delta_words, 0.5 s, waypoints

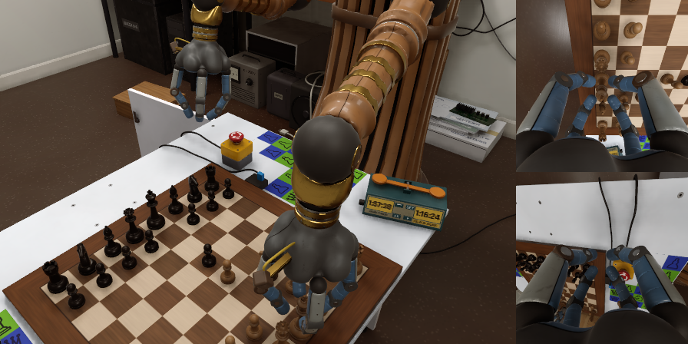R -148 510 938, -12 97 -23, 99 13 6, 31, tips 0 -26 179, 25 0 179, 0 25 179, -25 0 179. L 70 557 397, -4 100 -6, -100 -5 -7, 39, tips 0 30 179, 30 0 179, 0 -29 179, -30 0 179. Camera 653, 0 60 80, 100 0 0

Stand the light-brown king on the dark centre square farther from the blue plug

R right 0 close 1t500500499i500500500m500500500r500500500 L right 0 tipaway 0 close 12t500493500i495500500m500506500r505500500
